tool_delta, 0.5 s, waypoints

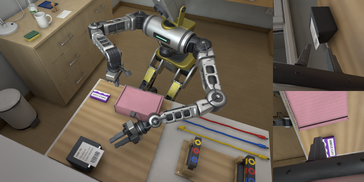R -112 729 628, 0 100 0, -36 0 -93, 0. L -104 767 310, -87 32 -38, 39 91 -13, 38. Base. Camera 1595, -1 78 62, 100 1 0

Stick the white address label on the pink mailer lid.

R500499500 L481497550515487489500 B500500500
